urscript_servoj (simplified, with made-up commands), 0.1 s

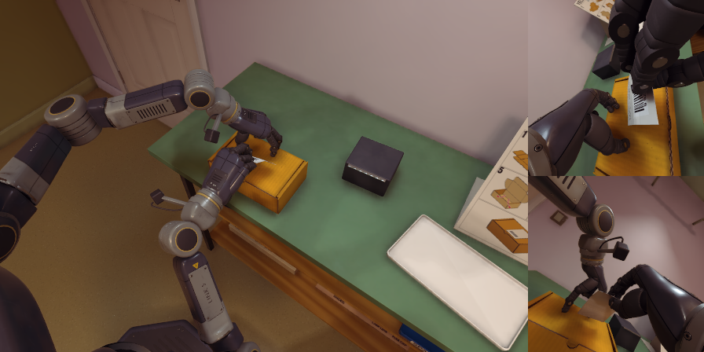R joints 11 29 -53 119 -37 -63 44, 537 -27 993, 84 7 -54, 54 5 84, 0, tips 15 40 123, 24 50 125, 7 53 124, -10 40 58, -21 41 53. L joints 18 90 -78 63 87 -62 -11, 629 10 907, 7 2 -100, -61 80 -2, 61, tips 15 -9 124, 24 -85 126, 6 -85 125, -10 -40 66, -21 -40 59. Torso joints 441. Base. Camera 174 -384 1598, 46 38 -80, 60 -80 -3
right: servoj([0.1881, 0.5143, -0.9236, 2.0695, -0.6469, -1.0946, 0.7620])
right: rq_move(255)
right: set_thumb([0.015, 0.040, 0.123])
right: set_index([0.024, 0.050, 0.125])
right: set_middle([0.007, 0.053, 0.124])
right: set_ring([-0.010, 0.040, 0.058])
right: set_little([-0.021, 0.041, 0.053])
left: servoj([0.3171, 1.5687, -1.3623, 1.0921, 1.5199, -1.0859, -0.1844])
left: rq_move(92)
left: set_thumb([0.015, -0.009, 0.124])
left: set_index([0.024, -0.085, 0.126])
left: set_middle([0.006, -0.085, 0.125])
left: set_ring([-0.010, -0.040, 0.066])
left: set_little([-0.021, -0.040, 0.059])
set_torso([0.441])
set_base([0.000, 0.000, 0.0000])

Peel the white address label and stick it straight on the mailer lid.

right: servoj([0.1617, 0.5501, -0.9055, 2.0578, -0.6352, -1.1365, 0.7620])
right: set_thumb([0.016, 0.049, 0.120])
right: set_index([0.022, 0.046, 0.123])
right: set_middle([0.006, 0.049, 0.123])
right: set_ring([-0.010, 0.041, 0.057])
right: set_little([-0.021, 0.042, 0.051])
left: servoj([0.3083, 1.5686, -1.3726, 1.0796, 1.5153, -1.0947, -0.1840])
left: rq_move(88)
left: set_index([0.023, -0.088, 0.126])
left: set_little([-0.022, -0.040, 0.059])
set_base([0.000, 0.000, 0.0001])
